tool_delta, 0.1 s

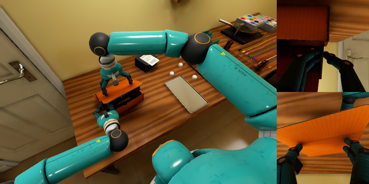R -103 464 360, 8 100 4, -92 9 -39, 110, tips 0 -64 146, 12 64 146, -12 63 147. L -183 530 293, -46 40 79, -86 0 -50, 0, tips 0 8 145, 12 -7 146, -12 -7 146. Base. Camera 631, -1 82 58, 100 1 0

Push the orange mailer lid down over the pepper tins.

R501499504502500499499i500499501m500500500 L496499498494500497501t500502500i500497500m500497500
